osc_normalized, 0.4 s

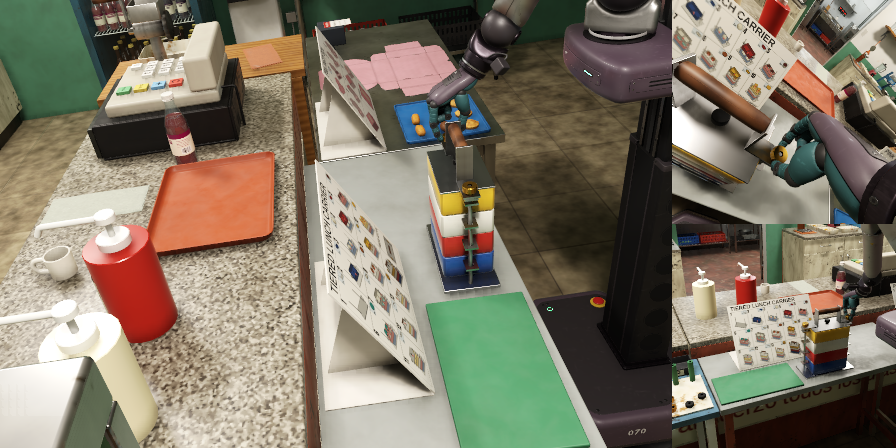R 440 70 249, 0 0 -100, 100 -3 0, 11, tips 16 28 124, 17 63 126, 6 45 63, -10 42 56, -22 42 51. Base. Camera 688 1254 872, 1 -83 -56, -99 7 -13

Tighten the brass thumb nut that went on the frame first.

[0.000, 0.002, 0.000, 0.000, 0.000, 0.000, 0.69, -0.061, -0.163, 0.050, -0.013, 0.145, 0.045, 0.000, 0.000, 0.000, 0.000, 0.000, 0.000, 0.000, 0.000, 0.000, 0.000, 0.000, 0.000]
